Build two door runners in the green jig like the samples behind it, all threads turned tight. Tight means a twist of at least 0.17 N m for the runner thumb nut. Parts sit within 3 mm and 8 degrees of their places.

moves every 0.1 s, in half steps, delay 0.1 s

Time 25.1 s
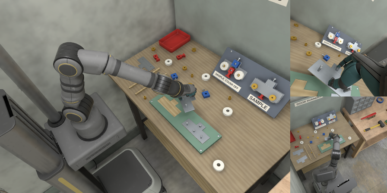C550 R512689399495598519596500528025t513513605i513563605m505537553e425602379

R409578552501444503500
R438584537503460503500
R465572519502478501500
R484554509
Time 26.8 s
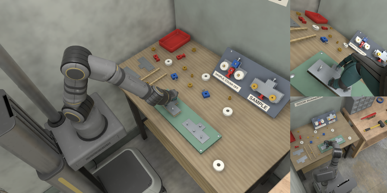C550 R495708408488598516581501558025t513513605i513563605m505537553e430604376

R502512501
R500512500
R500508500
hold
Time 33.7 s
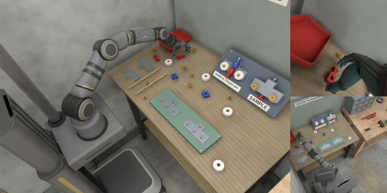C550 R515711493500600499594500534061t513502604i518575605m504576605e435639433

R503516499t500505500i500494500m500495500
R503510499t500505500i500495500m500495500
Rt500505500i500495500m500495500
Rt500504500i500495500m500495500
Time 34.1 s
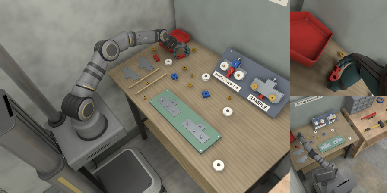C550 R516714493500600499594500534048t513508604i518568605m504570605e436641433

Rt500499500i501500500m500495500
Rt500499500i500501500m500495500
Rt500505500i500497500m500499500
Rt501515499i499492499m500498499
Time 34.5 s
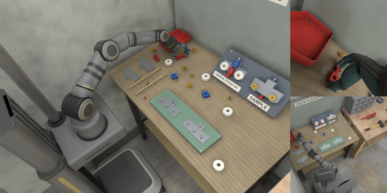C550 R516714493500600500594500534046t513507604i518567605m504566606e436641433

Rt501522497i499487498m500496499
Rt501522496i500487497m500494498
Rt501522496i500485497m500492498
hold
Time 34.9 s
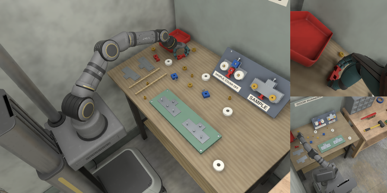C550 R516714493500600500594500534042t513511604i518566605m504567605e436641434

hold
R500486500
R500472500
R501444498
R499426496502502501500
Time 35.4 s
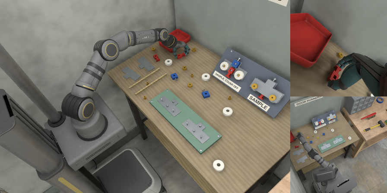C550 R516711493500600500594500534042t512511605i518566605m504566605e435640433

R497420486502512501500
R491428471502526501500
R485450448501546503500
R480472427502566505500
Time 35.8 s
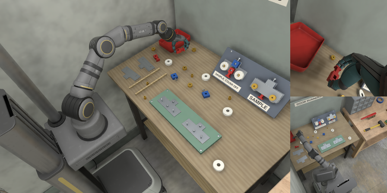C550 R515699491500600500597500526042t512511605i518566605m504566605e433634432

R473488409502582505500
R472496401503590503500
R470498395503594503500
R470498394504596501500
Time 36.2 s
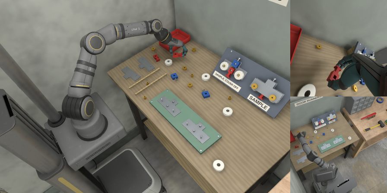C550 R510697477498600503598503482042t512511605i518566605m504566605e424629433

R469500393504598501500
R469500393504598501500
R469500393504598501500
R469500393504598499500
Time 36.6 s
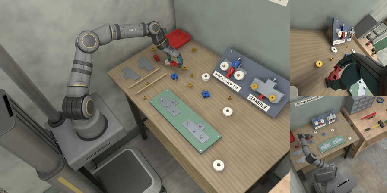C550 R505697459500600507574505433042t512511605i518566605m504566605e419628434

R467500392504598499500
R467500392504598499500
R469500393505598498500e504502499
R468502395503598497500
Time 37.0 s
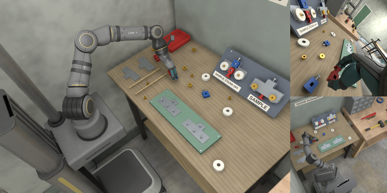C550 R500697442505599509528507404042t512511605i518566605m504566605e418627433

R468502395503596497500
R468500395503596497500
R468500395501596496500
R467500397501596496500
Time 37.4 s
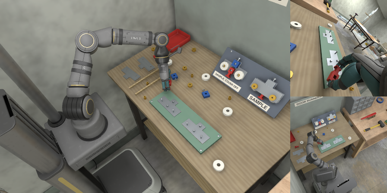C550 R495697425512599507473510404042t512511605i518566605m504566605e419627433

R470500402499592496500
R473504411499584496500
R478520430499566497500
R485536452501546498500
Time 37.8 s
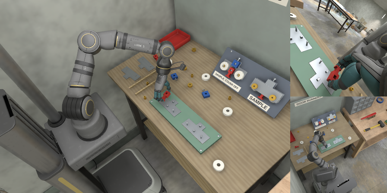C550 R490697409517599500430512430042t512511605i518566605m504566605e423626431

R492544474500526500500
R497542486
R499528496
R501514498
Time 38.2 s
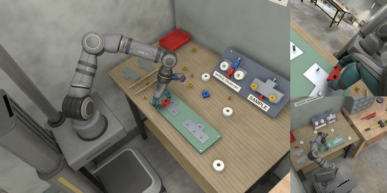C550 R488704404517599497419512442042t512511605i518566605m504566605e427628431

hold
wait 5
R501502498
R499506497
R499510497
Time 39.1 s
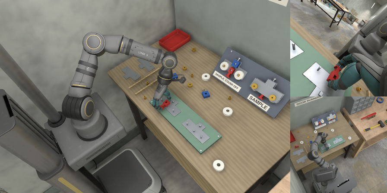C550 R488705404517599497420512442042t512511605i518566605m504566605e427629431

R500510500
R503508499
R503506499
R503504499
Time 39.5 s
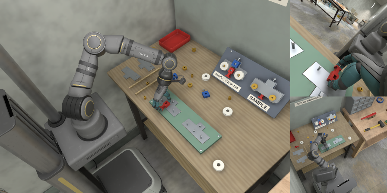C550 R488707404517599497420512442042t512511605i518566605m504566605e428630431

R504502499
R504502499
R505502498501500503500
R505500498501500509500
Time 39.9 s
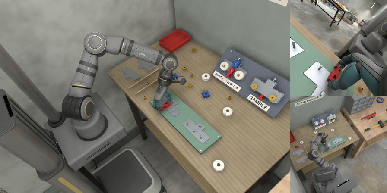C550 R489708404517599497420512442042t512511605i518566605m504566605e428630432

R505502498503500516500t503521496
R505502498503500520500
R504506499503500520500
R503508499504500518500
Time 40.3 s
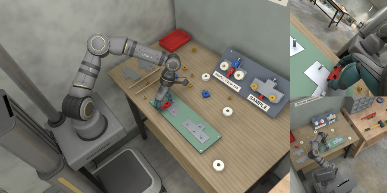C550 R489708404510599498419507442042t513511605i518566605m504566605e432632431

R503510499503500514500
R503510499
R501510498501500504500
R500506500
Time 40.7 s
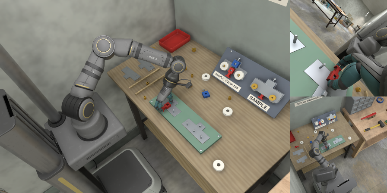C550 R489709404501600500419501442042t514511605i518566605m504566605e436634430

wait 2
Rt500517498i499489499m500495500
R500500500t500506500i500496500m500498500
Rt500499500i500501500m500501500
Rt500499500
R500498500t500499500i500502500m500502500
R501496498t500498500i500502500m500502500
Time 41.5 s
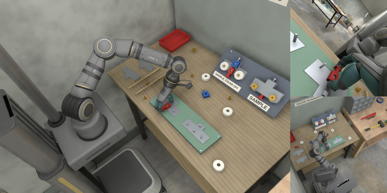C550 R489710404500600500419500442046t514508605i518567605m504567605e437634430

R501484498t500495500i500506500m500506500
R501470498t500496500
R502448501500498500500t499498500
R502434505500492500500t499500500
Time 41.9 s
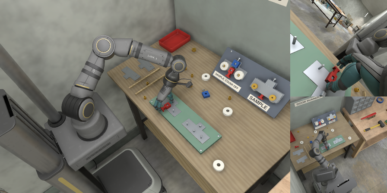C550 R489707403500600500419500442055t514504605i518573605m504573605e436633429

R505438517500476500500
R507456528500456500500
R512476543500434500500
R515490552500416500500
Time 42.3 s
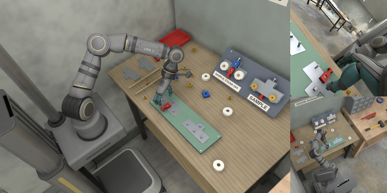C550 R490698407501600500429500430056t513504605i518573605m504573605e432629428

R517496559500406500500e444490518
R517498564500400500500
R517498566500398500500
R517500566500398500500
